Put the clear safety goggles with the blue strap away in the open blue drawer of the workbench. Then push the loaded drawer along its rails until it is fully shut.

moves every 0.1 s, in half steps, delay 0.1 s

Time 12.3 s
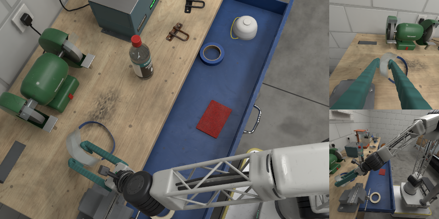C568 R403784318435565540553501585043e586655281

R501502501
hold
R501496501500500500494
R503476500
R508450500
R530438498500496500500
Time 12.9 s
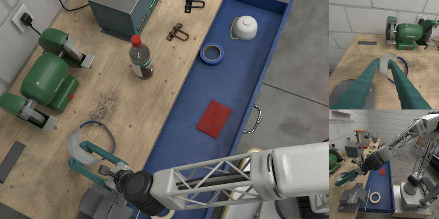C568 R404780318435564540553501585043e589654281

R554442499500492503500
R581462497501484504500
R599486496504478504500
R602498498504474507500
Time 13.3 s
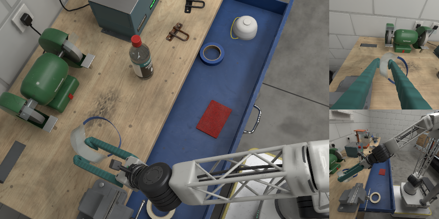C568 R417771317430562535545501589042e612652283

R592502500504474507500
R571504499503478506500
R547504498503484503500
R535504498503488503500
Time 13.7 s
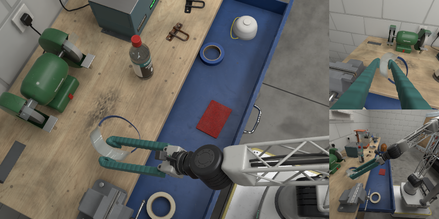C568 R435770317420556522528501596042e634652281

R537502497501488504500
R547504498501482501500
R552506498500478500500
R555508498500478497500
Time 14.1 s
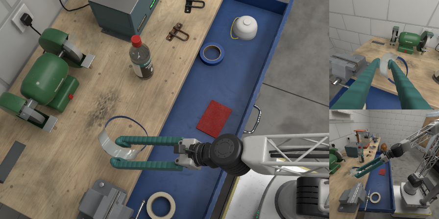C568 R444770316417554513515500599042e644653277

R558508498500480492500
R559510499500482489500
R566508498501480487500
R572506497501478487500
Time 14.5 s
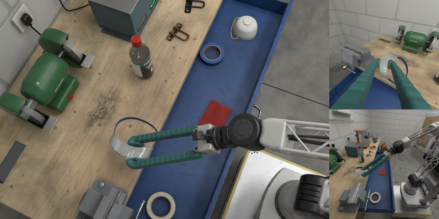C568 R457771315418558499499501600042e650654269

R576504499501478487500
R578504500503480489500
R576504499503480491500
R575502497503478491500
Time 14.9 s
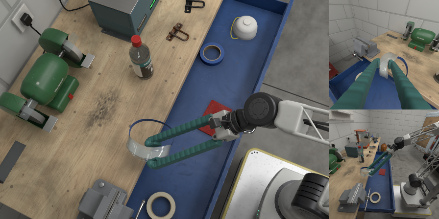C568 R474772315424563486483501599042e652656260

R575502497501476493500
R578508497504474490500
R583518494504468487500
R579532493504462484500
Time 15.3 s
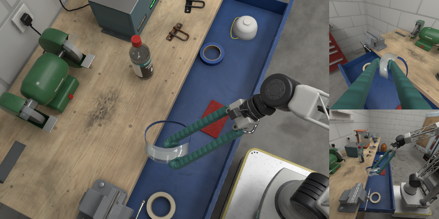C568 R491773314430566474466500594042e647656254

R566546495501460484500
R549560498497462489500
R534572499493466496500
R520582503492472503500
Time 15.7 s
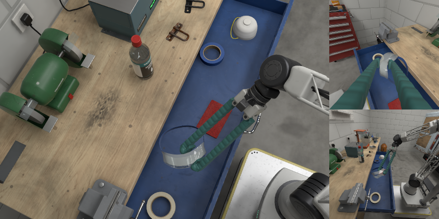C568 R504784312444571457442503581042e631652269

R509590503493478510500
R500588503497484511500
R496576504502484507500
R494554503506484503500
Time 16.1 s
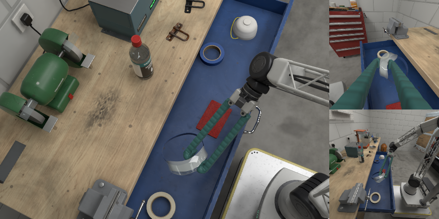C568 R506802313446563445430502571042e615652291

R497526500
R500506500503498500500
hold
hold
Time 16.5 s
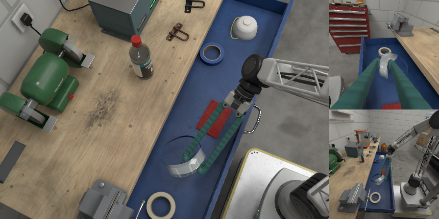C568 R505807313449564443426500567042e613652295

R500520500
R500542500
R500554500
R501552501
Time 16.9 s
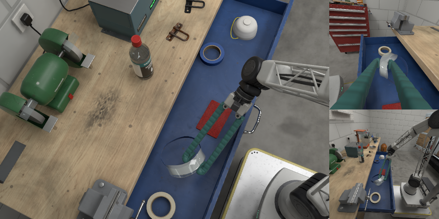C568 R505813313448564443426500567042e608653301

R501542501
R500528500
R500518500
R500512500
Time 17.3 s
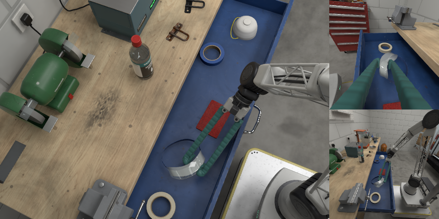C568 R505821313449564443426500567042e605654307

hold
hold
R500502500500500500531
hold
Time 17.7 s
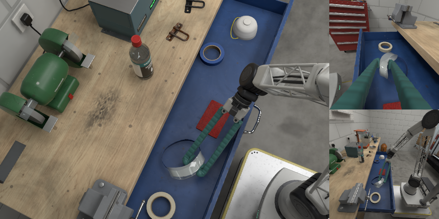C568 R505822313449564443426500567042e605654307

hold
hold
hold
hold
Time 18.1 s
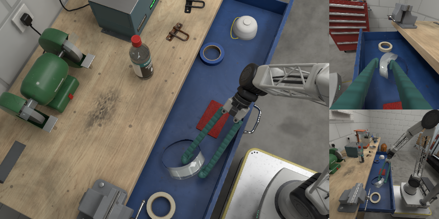C568 R506822313449564443426500567067e605654307

hold
hold
R506474506
R513446513
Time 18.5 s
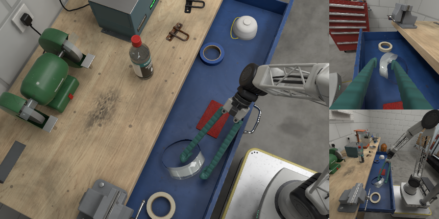C568 R506820314449564443426500567073e606654305

R519422518
R523410525499500501500
R540416539499502501500
R556434554499504501460
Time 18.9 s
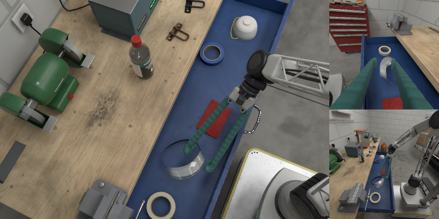C568 R512803320448564444427500568073e615652293

R565462560499508501460
R566486561497510500460
R567498563497512500500
R567500563499512499460
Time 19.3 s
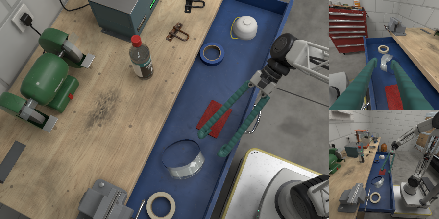C568 R526797333442562448433499574063e618652292

R567498560499514499460
R569500561500514497460
R570500563501514499460
R570498565501514499463
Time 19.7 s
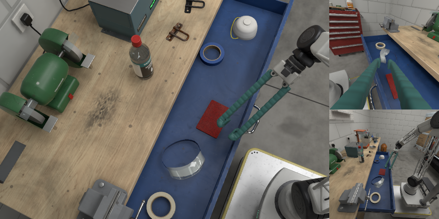C568 R541797346435561455442498581028e620652294

R573498568500514497500
R577498569500516497500
R580500572499516499500
R582500576499516499500
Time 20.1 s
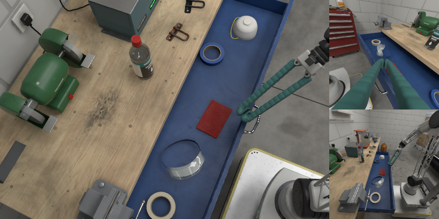C568 R557796360429560463453498588000e622652299

R583498578499516499500
R585498576500518497500
R586500581499518499500
R582508576500518500500
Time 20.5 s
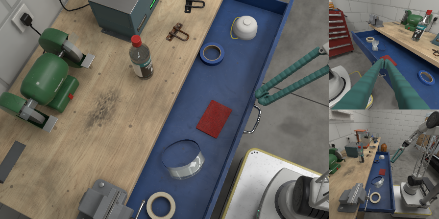C568 R575795377424559473465499594000e628653309

R576524574500518500500
R560546558500518500500
R537572542499516499500
R515588522499514499500
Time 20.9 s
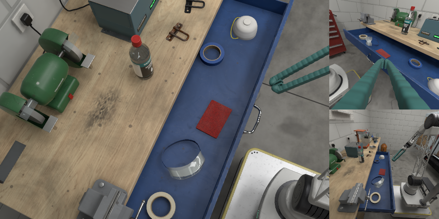C568 R588804389420557482478499598000e637656321

R502592510500514497500
R497586506500514497500
R497576503500514497500
R499554501501510496500
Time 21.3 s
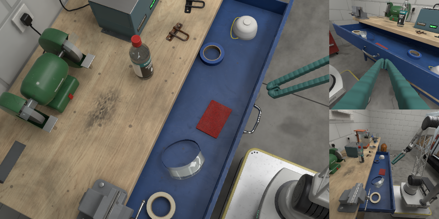C568 R588823391418556490488500599000e643660332

R499524499
R499506499
R500500500500500497500
hold
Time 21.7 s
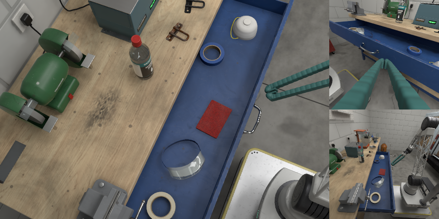C568 R588826391418557492490500599000e644660333

R493500504
R475500512
R461500518
R455498521
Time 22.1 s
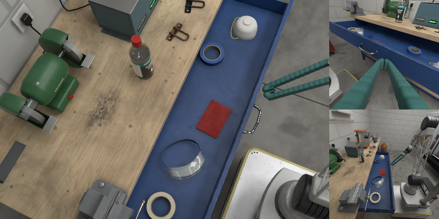C568 R583826393419557491489500599000e641660333

R445498525
R427500532500502503500
R416500538
R410500541501500504500
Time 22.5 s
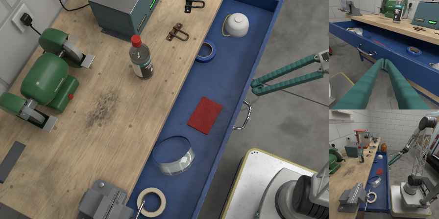C568 R569826400418557491490500599000e636661337

R406498543500500506500
R406500543500502506500
R406500543
R406498543500502506500
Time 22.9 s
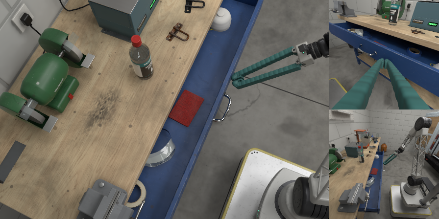C568 R549826409417555491489500599000e628663344

R405498544
R405500544501502504500
R406498543501502504500
R406500543502504507500
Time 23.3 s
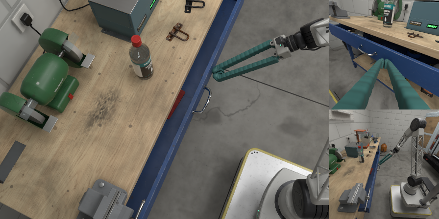C568 R528826418416554490489501599000e619666352

R409500542
R414498540
R426498534501502504500
R445500525
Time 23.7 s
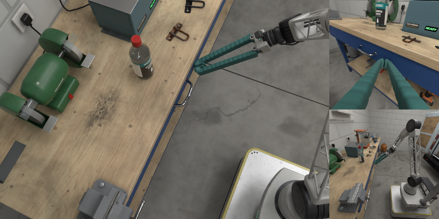C568 R510826426415552491490500599000e610669358

R464498518500500503500
R476498510
R482500507
R485500504
